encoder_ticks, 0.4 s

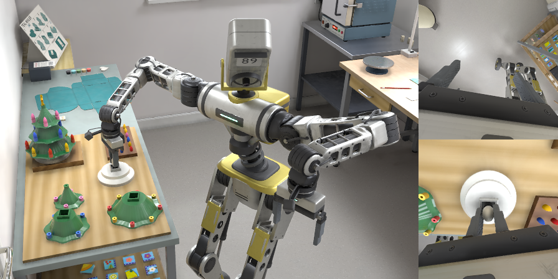R joints 91 102 -108 122 -99 76 37, 277 -436 882, 0 0 -100, -27 -96 0, 21. L joints -3 115 10 101 116 -91 15, 359 435 1105, 0 0 -100, 0 -100 0, 110. Torso joints 416. Base. Camera 1221 917 1942, -64 -58 -51, -67 74 0
3086,3206,823,3434,918,2912,2467,21,2017,3359,2163,3202,3368,1008,2215,110,416,0,0,2048

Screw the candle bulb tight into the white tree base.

3133,3210,778,3433,912,2919,3024,18,2016,3355,2165,3204,3364,1007,2217,110,417,0,0,2048
